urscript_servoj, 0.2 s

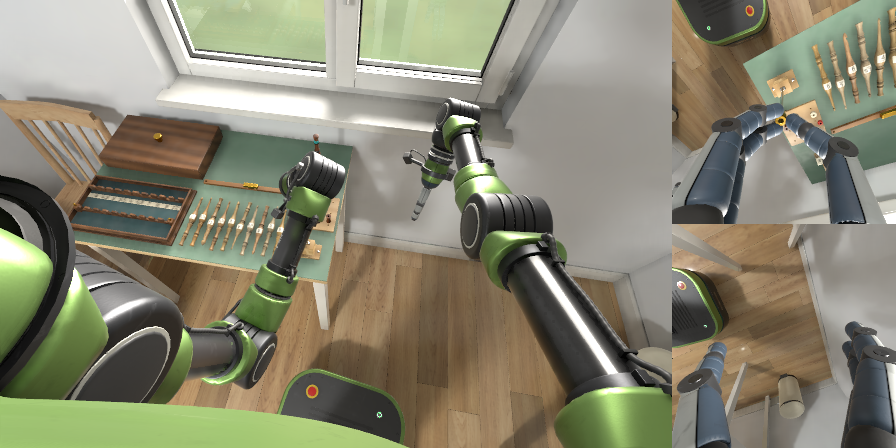R joints -13 55 26 14 -113 23, 680 -56 166, 9 1 -100, 99 -14 9, 126, tips 0 -75 146, 12 74 147, -12 74 147. L joints -8 4 114 -40 -103 -119, 491 230 199, 0 0 -100, 38 92 0, 2, tips 0 10 146, 12 -9 147, -12 -8 147. Torso joints 704. Camera 99 21 913, 48 15 -86, 29 -96 0
servoj([-0.2302, 0.9686, 0.4528, 0.2508, -1.9760, 0.3982]) # right
rq_move(0) # right
set_thumb([0.000, -0.075, 0.146]) # right
set_index([0.012, 0.074, 0.147]) # right
set_middle([-0.012, 0.074, 0.147]) # right
servoj([-0.1480, 0.0709, 1.9924, -0.6939, -1.7919, -2.0695]) # left
rq_move(251) # left
set_thumb([0.000, 0.010, 0.146]) # left
set_index([0.012, -0.009, 0.147]) # left
set_middle([-0.012, -0.008, 0.147]) # left
set_torso([0.704])

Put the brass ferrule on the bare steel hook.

servoj([-0.2301, 0.9700, 0.4498, 0.2506, -1.9745, 0.3977]) # right
servoj([-0.1483, 0.0633, 1.9787, -0.6910, -1.7755, -2.0561]) # left
rq_move(255) # left
set_thumb([0.000, 0.008, 0.145]) # left
set_index([0.012, -0.007, 0.146]) # left
set_middle([-0.012, -0.006, 0.146]) # left
